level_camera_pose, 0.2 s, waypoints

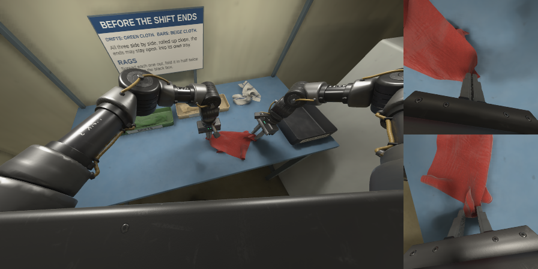R 297 628 400, -30 95 -7, -24 0 97, 27. L 39 629 393, 5 100 1, -98 5 -17, 2. Base. Head -3 57. Camera 671, 0 84 54, 100 0 0
R574657350470595493476500597027 L510657348505600501402505483002 B500500500 E500500

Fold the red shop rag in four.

R574658350470595493476500597042 L510657348505600501402505483000
